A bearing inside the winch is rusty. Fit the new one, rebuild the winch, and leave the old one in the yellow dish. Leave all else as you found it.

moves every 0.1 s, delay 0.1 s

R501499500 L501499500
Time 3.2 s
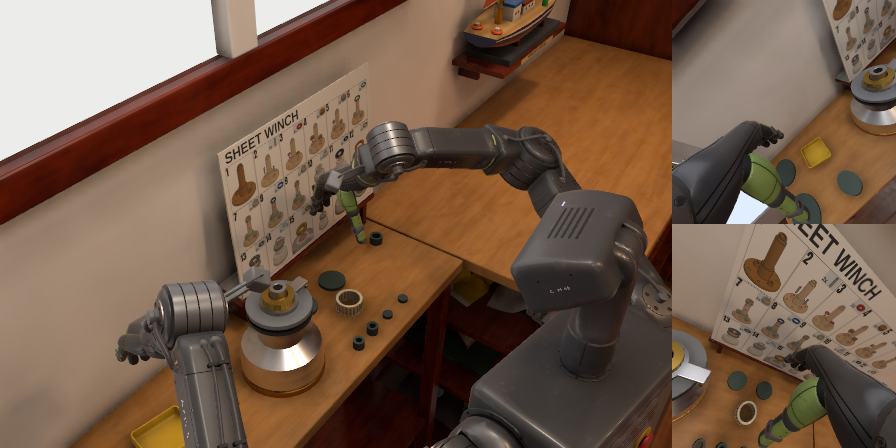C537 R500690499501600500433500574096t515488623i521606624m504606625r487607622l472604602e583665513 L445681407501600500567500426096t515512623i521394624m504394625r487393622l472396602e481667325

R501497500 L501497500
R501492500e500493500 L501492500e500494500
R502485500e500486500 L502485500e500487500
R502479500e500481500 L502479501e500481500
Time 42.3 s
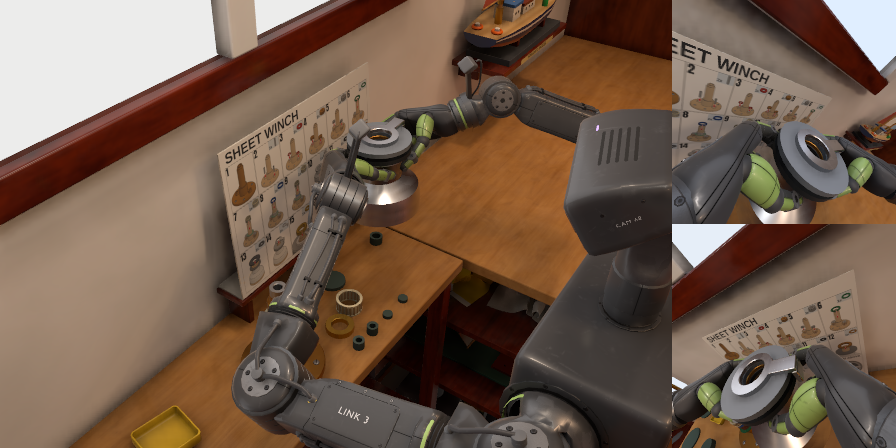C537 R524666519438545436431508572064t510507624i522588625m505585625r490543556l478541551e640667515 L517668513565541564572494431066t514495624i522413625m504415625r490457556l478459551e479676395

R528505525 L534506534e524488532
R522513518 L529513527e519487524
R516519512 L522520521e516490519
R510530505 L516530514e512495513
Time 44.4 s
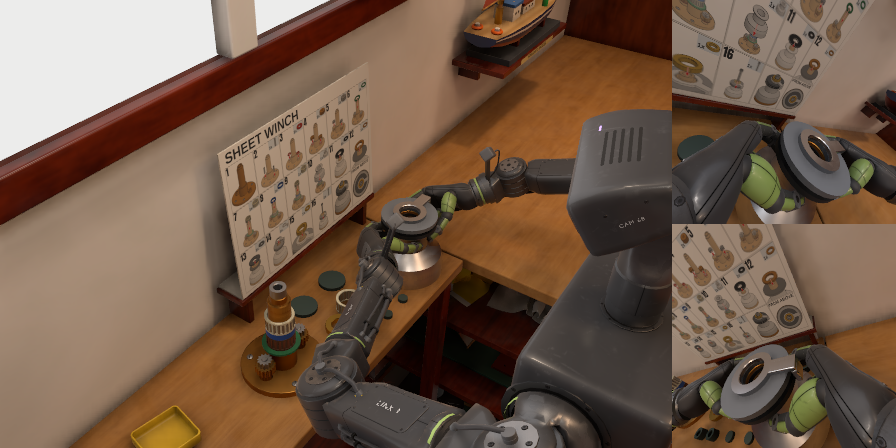C537 R539720536438545436431507572064t510509624i523589625m506587625r490543556l478541551e647675510 L532722529566540564571495430066t516496624i523415625m506417625r490457556l478459551e497695407

R500498498 L500498499
Lt506467496m499511499
R500499499500500500500 L500499499500500500500
hold
L500499499
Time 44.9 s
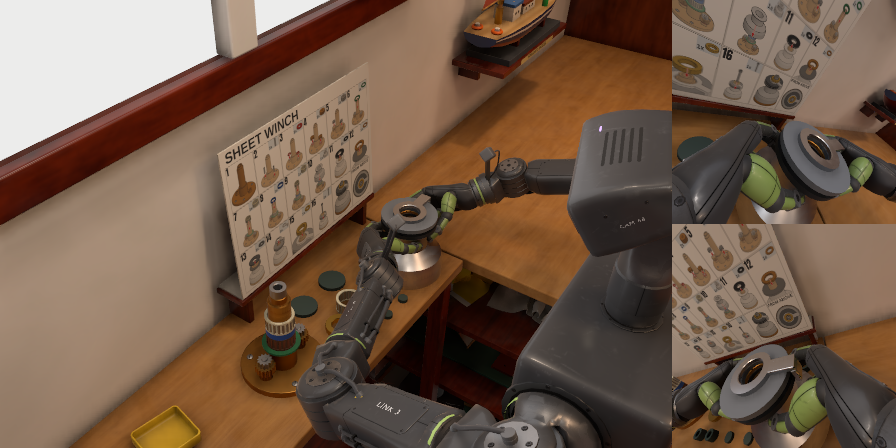C537 R539720536437545436431507572064t511508624i524588625m506586625r490543556l478541551e647675510 L533722528566540564571497429065t517495624i523414625m506416625r490457556l478459551e497695407

hold
L500499499500500500500
Lt505468496m500512498
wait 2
R500497497500499500500t504524497i498487500m499488498 L499498500499498498500t503474498i500511500m500510499
R500496496500497500500t502509500i499495500m500495500 L499498500498497497500t501490500i500504500m500504500
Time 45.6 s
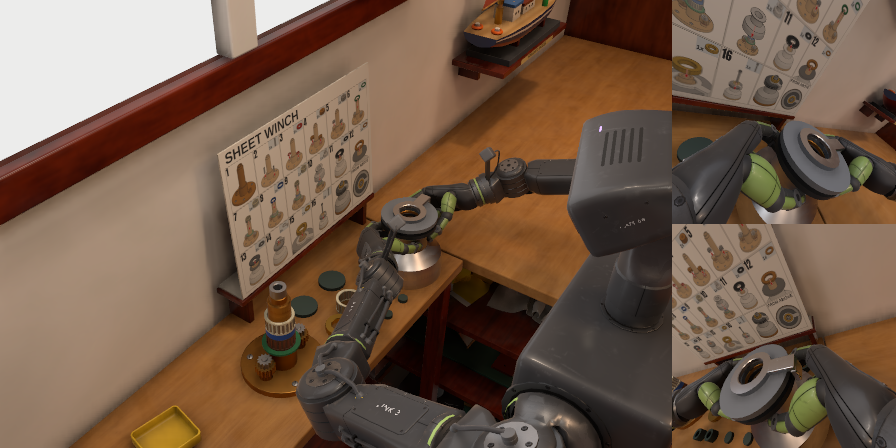C537 R539720536437545436431506572064t511508624i524588625m506586625r490543556l478541551e647676510 L533722528565540564571497429065t517495624i523414625m506416625r490457556l478459551e498696407

R499496496500497500500t500499500i500501500m500501500 L499498500t501500500i500499500m500499500
R501496497t500497500i501502500m501502500e500505499 L499498500499498499500t501502500i499496500m500497500
R508495504e502505498 L500498499500498499500t502503500i499494500m500494500
R516494513e503502498 L499497497500498499500t501506500i500490500m500489500r500501502l500501503
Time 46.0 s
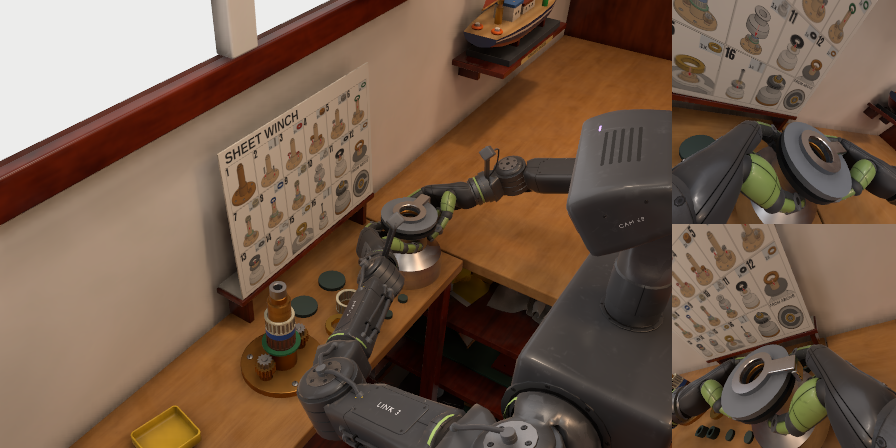C537 R539719536439545435429506570068t510507624i523591625m506589625r490543556l478541551e646676510 L532722529564540565573494432071t515500624i523413625m506415625r490457556l478459551e498696407

R521493519500501500500t501497500i500499500m500499500r500500501l500500501e504501498 L493496491500500500500r500502506
R521493519500502499500t503499500i500496500m500498500r500498504e506499497 L486494484500502500500t499502500i501496500r500501504l501503504
R514487512502502498500t503500500i500496500r500499503l501498505e506494498 L483491482500502500500t499499500r500501503l501501504
R506479505505502495500t503502500i500497500r500498506l500499503e506487499 L486487484499502501500t499498500r500502504l501501504
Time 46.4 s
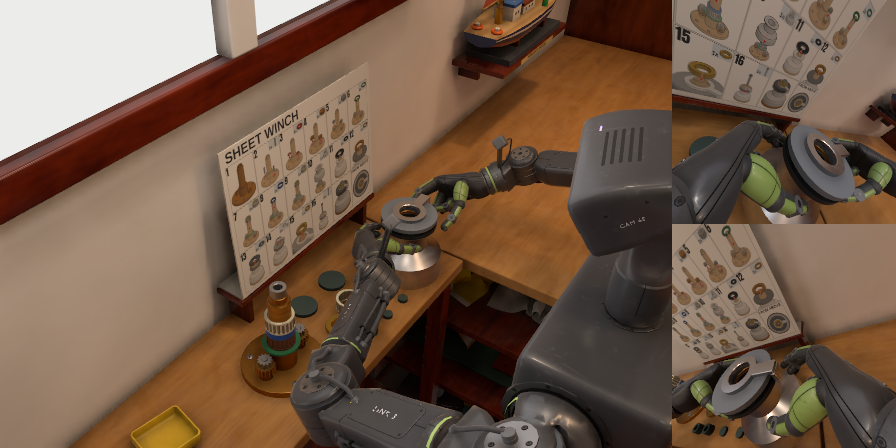C537 R547717543439545435430507571070t511505624i524590625m507588625r490542557l478542552e649676509 L529721526565540565573494432086t516505624i523404625m506404625r490459560l478460554e494695404

R501470499509503492500r500499505l501497504 L493477490497501504500l500499503
R498463496511503490500r500500504l501498503 L498466496495499506500r500501503l500500502
R492466490510503489500t501501500r500500502l501499503 L502455499492499507500e491449512
R485474483509504490500r500500502 L502448499491499508500r500499501e494439513
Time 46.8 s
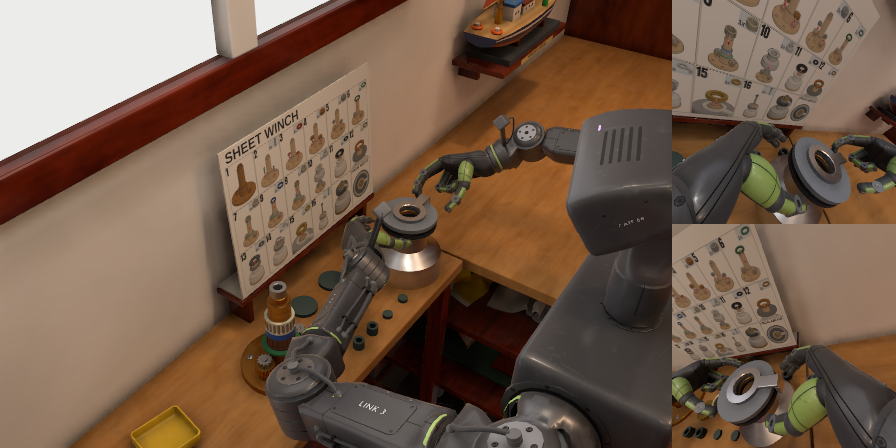C537 R548706544442559444433506574066t514506624i524588625m507587625r490540563l479538557e652667508 L524712522563546563573494432084t515503624i524404625m506404625r490461564l478461559e487686402

R475483473508504491500r500500502 L499450496491499509500r500499501e498441510
R466489465508503492500l500501501 L494458490491499509500r500499501
R462495460507503493500r500500501 L487470482492498508500
R462497460507503494500 L480479474493498507500
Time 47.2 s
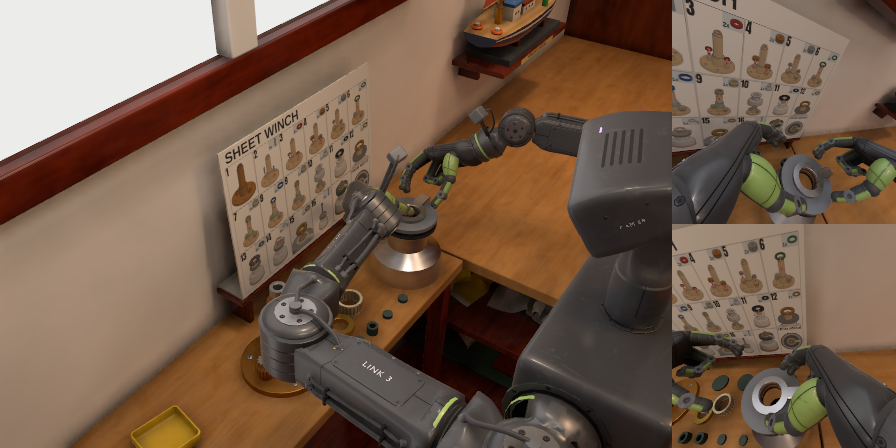C537 R538699533449573454437505578066t515507624i524588625m507587625r490541566l479539559e649669510 L523693520554562557575495434084t515503624i524404625m506404625r490460566l478461559e485661405

R461498460506503494500e460525512 L473489467493499507500e484479476
R461498460506503494500 L469495462493499506500e482484470
R462499459507503494500 L467498460493499506500e483486468
R464501460506502494500 L468499460494500506500e485488468
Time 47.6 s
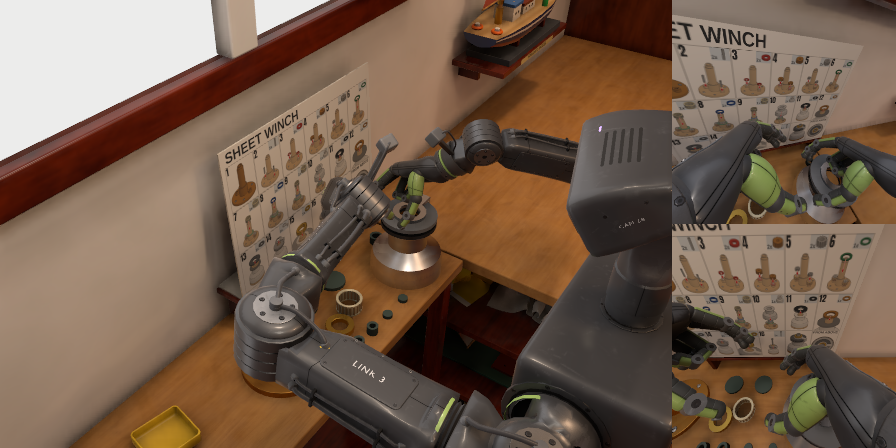C537 R521698516455581463441504581066t515507624i524588625m507587625r490541566l479539559e631680515 L511687506546573551577496437084t515503624i524404625m506404625r490460566l478461559e478652394

R471508467506502495500 L468499460494500506500
R478518475505502495500 L468500460493499506500
R487531484504501496500 L468499460493499507500
R494541491504501497500 L468499461493499507500e493490467
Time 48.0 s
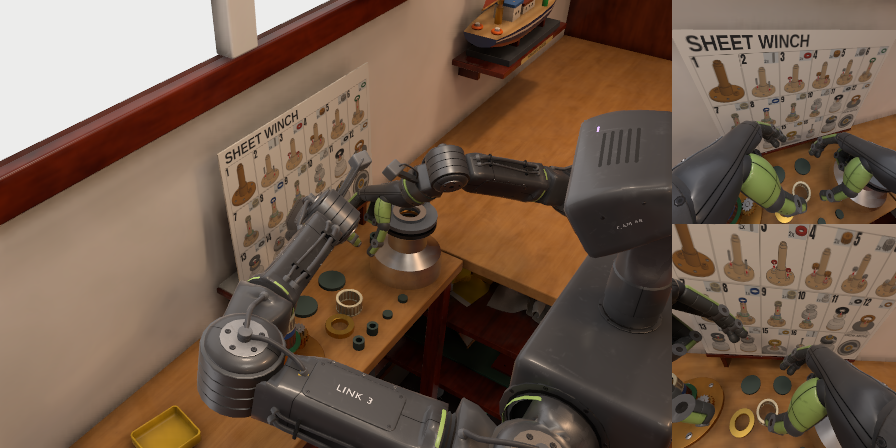C537 R508703503461588472444502583066t515507624i524588625m507587625r490541566l479539559e610688516 L496688489538581544578497438084t515503624i524404625m506404625r490460566l478461559e471647379

R499547495503501497500 L469500462494499506500e494492466
R500547498502501498500 L471501464494499505500e495497468
R501539499 L477508471495499504500e497500477
R501528499501500499500 L484517479496499503500
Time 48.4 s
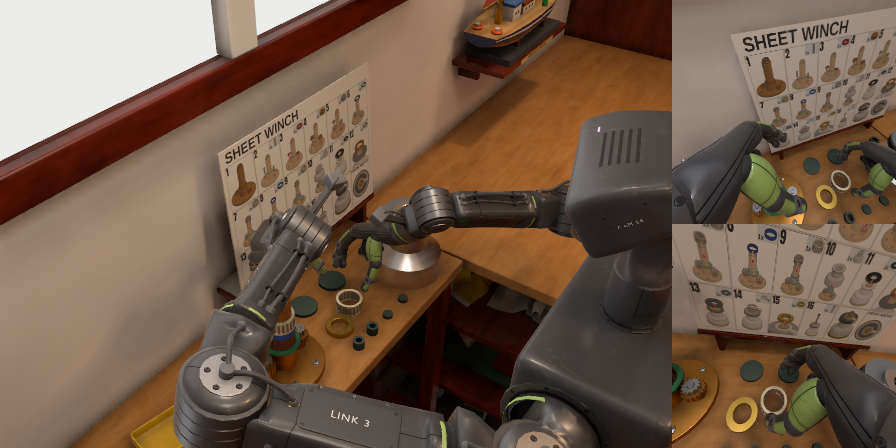C537 R506723501464590476445500584066t515507624i524588625m507587625r490541566l479539559e609696512 L481689472529588537580499439084t515503624i524404625m506404625r490460566l478461559e468645364

R501513499 L490527488498500502500
L495535494499500501500
L498532497
L500523499
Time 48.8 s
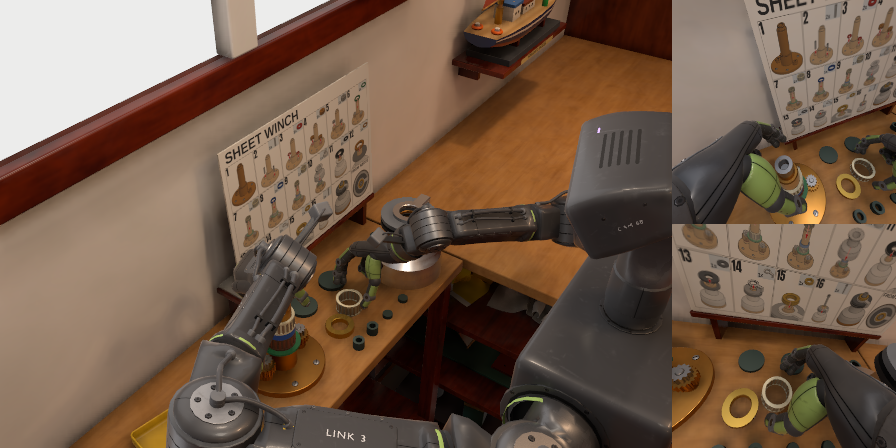C537 R506731500465591477445500584066t515507624i524588625m507587625r490541566l479539559e610699511 L476700466526591534580499440084t515503624i524404625m506404625r490460566l478461559e467650359

L501512499
hold
L501499499
hold
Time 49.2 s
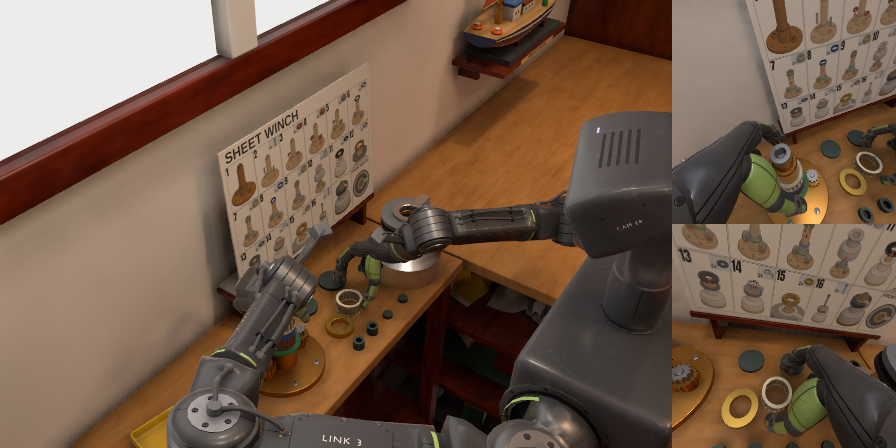C537 R506730500465591477445500584066t515507624i524588625m507587625r490541566l479539559e610699511 L476707466526590534580499440084t515503624i524404625m506404625r490460566l478461559e466654360

hold
hold
R500499499 L500499499
R499499499 L499499499
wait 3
L501509498t500493500i500506500m500505500
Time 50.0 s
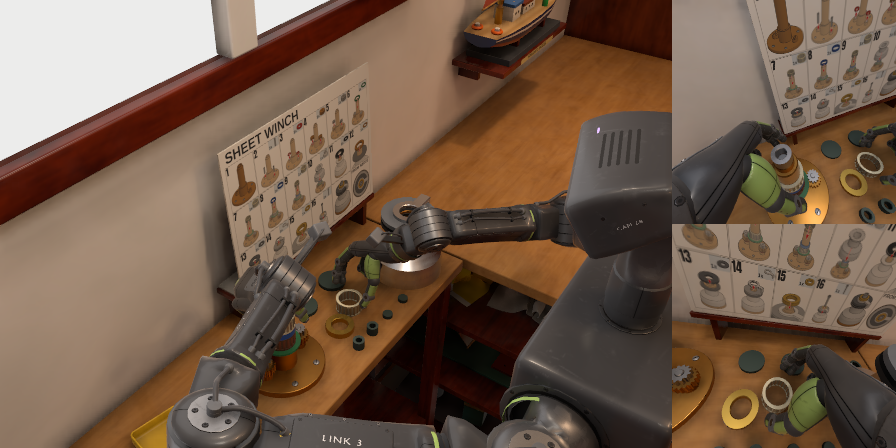C537 R506731500465591477445500584066t515507624i524588625m507587625r490541566l479539559e610699511 L475707466526591534580499440084t515503624i524404625m506404625r490460566l478461559e466654360

L500519498500500501500e499509501
L500525498t500494500i500506500m500505500e499512502
L500525499t500494500i500506500m500505500e500512504
L500524498t500494500i500506500m500505500
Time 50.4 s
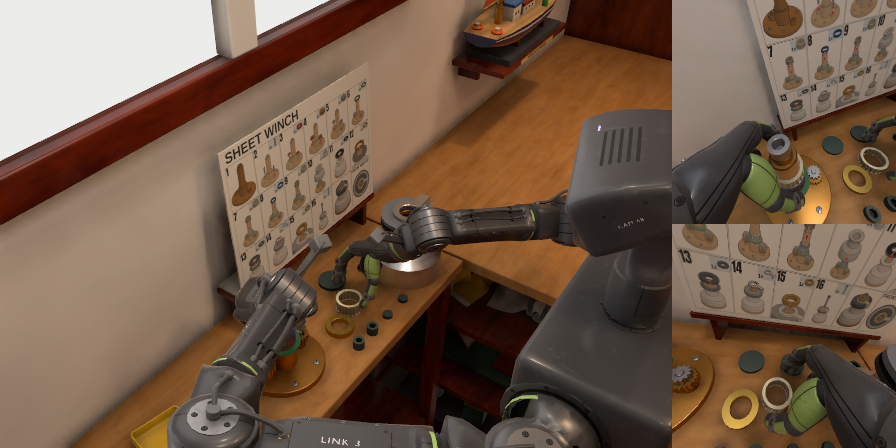C537 R506730500465591477445500584066t515507624i524588625m507587625r490541566l479539559e610698511 L475714466525591534580500440072t515497624i524410625m506409625r490460566l478461559e466657360

L500518498t500495500i500506500m500505500
L500508499500499500500t500495500i500506500m500505500
L500503499500498500500t500495500i500505500m500505500
Lt500496500i500505500m500505500
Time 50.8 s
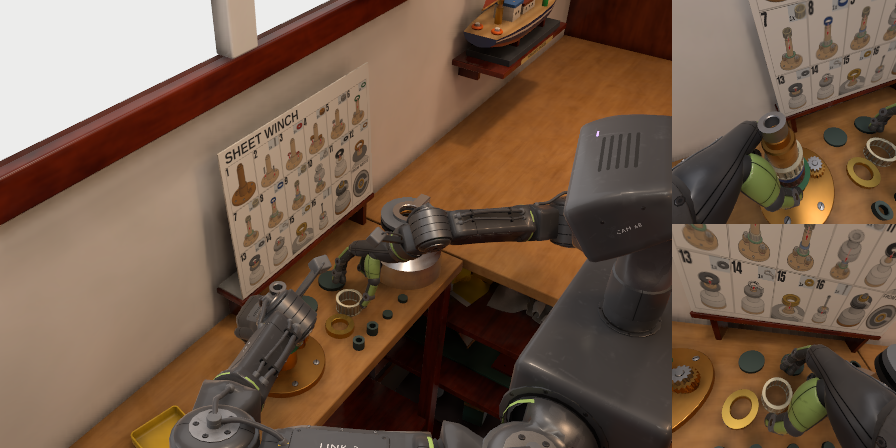C537 R506730500465591477445500584066t515507624i524588625m507587625r490541566l479539559e610699511 L475723465525591534580500440059t515490624i524417625m506415625r490460566l478461559e466662361

L501499499500499500500t500496500i500505500m500505500
L501498499500498500500t500496500i500505500m500505500
Lt500496500i500505500m500505500
L501499499500499500500t500501500i500499500m500505500
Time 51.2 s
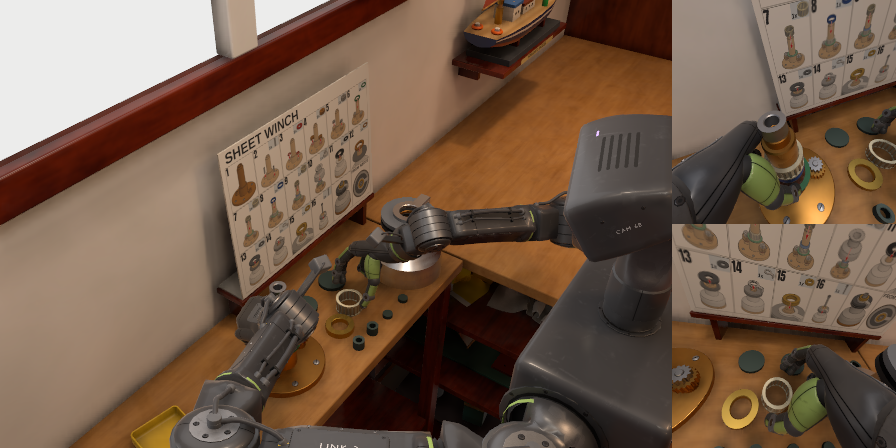C537 R506730500465591477445500584066t515507624i524588625m507587625r490541566l479539559e610699511 L475723465524591534582500443049t515486624i524423625m506422625r490460566l478461559e466662361

L501499499500498500500t500499500i500501500m500501500
Lt500494500i500502500m500501500r500500499
L501499499500499500500t501488499i499505500m500503499r500500497l501500497
L501499499500498500500m500504499
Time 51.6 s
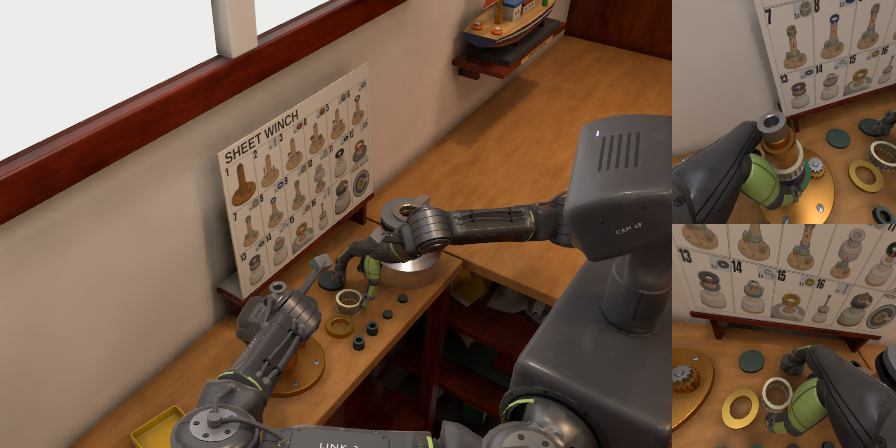C537 R506731500465591477445500584066t515507624i524588625m507587625r490541566l479539559e610699511 L475723465524591535583500444048t515486624i524423625m506423626r490460566l478461559e466662361

Lt501489499i499506499m500506499r500500497
L501499499500498500500i500507499r500500497l501499498
Ll501499498
L500499499501499500500r500500497l500500498
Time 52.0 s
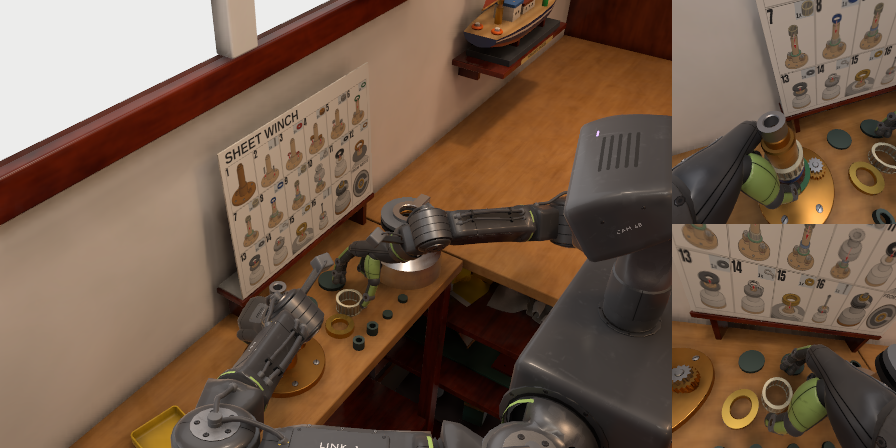C537 R506731500465591477445500584066t515507624i524588625m507587625r490541566l479539559e610699511 L475723465523591535585500447046t515485624i524424626m506424626r490460562l479461556e466662362

L500497499501499500500i499506499l500500498
L501488499r500499497l500500498
L501477500500501500500
L501465499500502500500t501488498r500499498l500499498
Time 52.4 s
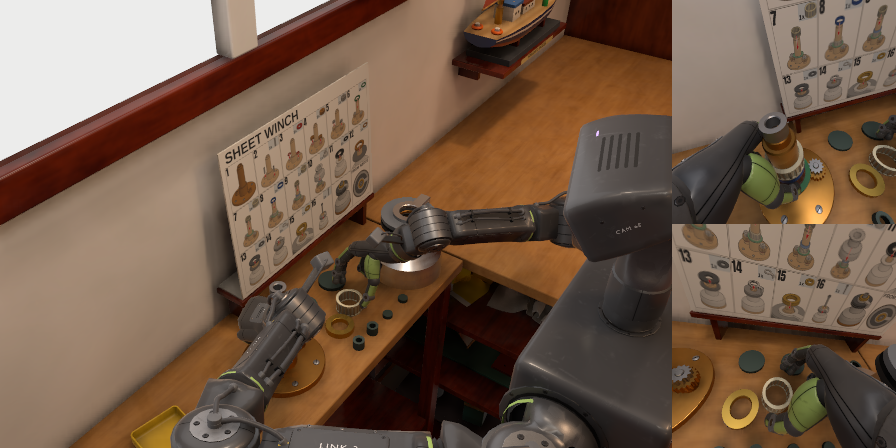C537 R506731500465591477445500584066t515507624i524588625m507587625r490541566l479539559e610699511 L475721465522590536585500448046t515485625i524424625m506424626r490460559l479460553e466662361

L501458499500503500500e501474496
L501454499500504500500
L500454499500504500500t501489499r499499499l500499499
L501458499500503500500
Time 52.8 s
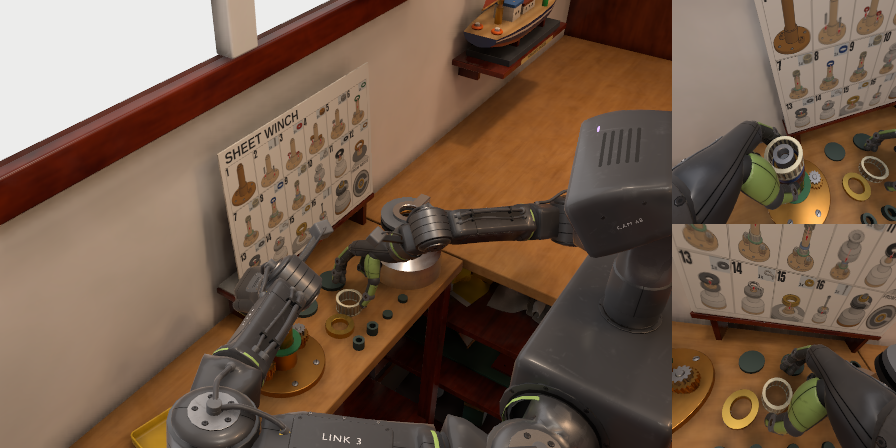C537 R506730500465591477445500584066t515507624i524588625m507587625r490541566l479539559e610698511 L475704465524591535583500444046t515485624i524424625m506424626r490459557l478459551e467652359

L501459499500503500500
L499469498r500498499e503485497
L497480496500499500500e503487497
L494490493500496500500e501494495
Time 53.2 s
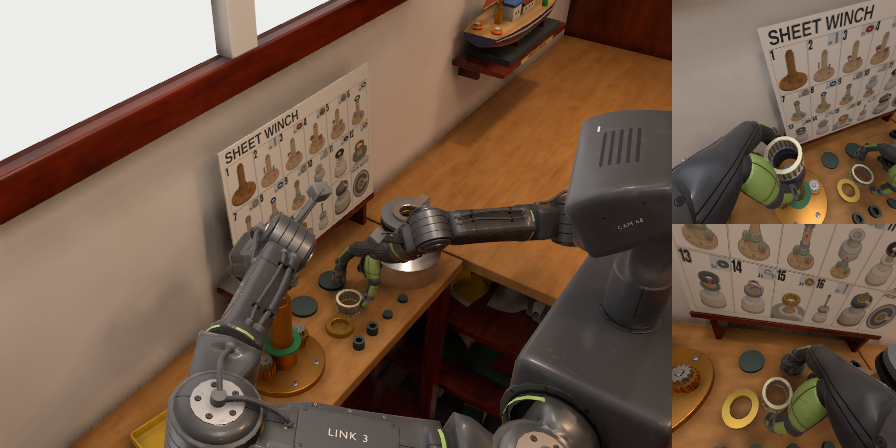C537 R506731500465591477445500584066t515507624i524588625m507587625r490541566l479539559e610699511 L475688465525591534581500441046t515485624i524424625m506424626r490458556l478458551e468644358

L491496489500493500500
L486500485500489500500
L481502480500485500500
L479502477500483500500
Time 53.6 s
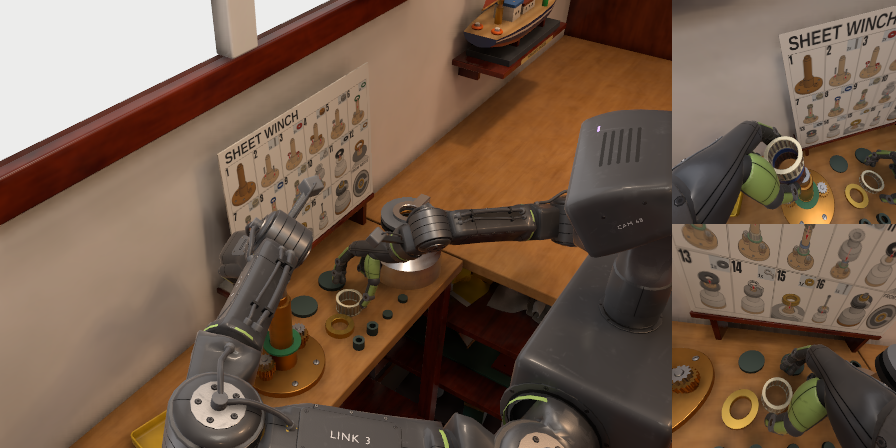C537 R506730500465591477445500584066t515507624i524588625m507587625r490541566l479539559e610699511 L470686461521591536587500450046t515485624i524424625m506424626r490457555l478458550e468643355

L478502475500482500500
L477502475500481500500e501499488
L477502476500481500500e501499489
L478504477500483501500e501500492
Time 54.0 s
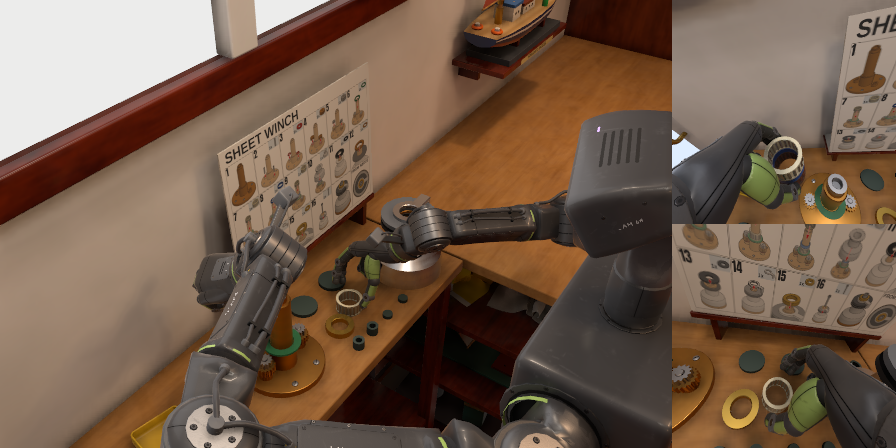C537 R506731500465591477445500584066t515507624i524588625m507587625r490541566l479539559e610699511 L460687451511591541597500475046t515485624i524424625m506424626r490457555l478458550e468643348

L479508478500485501500
L479514478500487500500
L478521477500488500500
L477530476500491500500
